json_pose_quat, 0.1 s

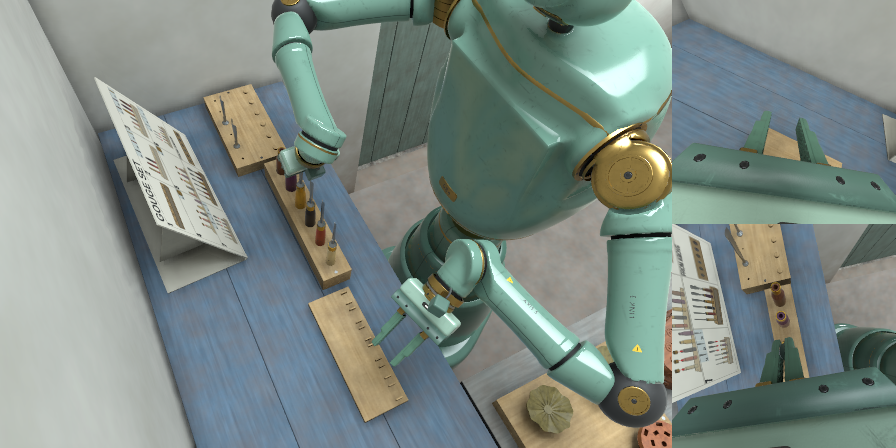R 407 -185 955, -2 -44 -90, -100 0 2, 5. L 437 247 965, 78 19 -60, 25 -97 1, 36. Base. Camera 688 425 1814, -28 -45 -85, -89 45 6
{"right": {"position": [0.407, -0.185, 0.955], "rotation": [0.167, 0.689, -0.689, 0.151], "gripper": 0.005}, "left": {"position": [0.437, 0.247, 0.965], "rotation": [0.052, -0.887, -0.112, -0.446], "gripper": 0.036}, "base": [0.000, 0.000, 0.000]}

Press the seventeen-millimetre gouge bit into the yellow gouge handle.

{"right": {"position": [0.407, -0.186, 0.944], "rotation": [0.166, 0.689, -0.689, 0.149], "gripper": 0.000}, "left": {"position": [0.438, 0.246, 0.965], "rotation": [0.052, -0.887, -0.112, -0.445]}}
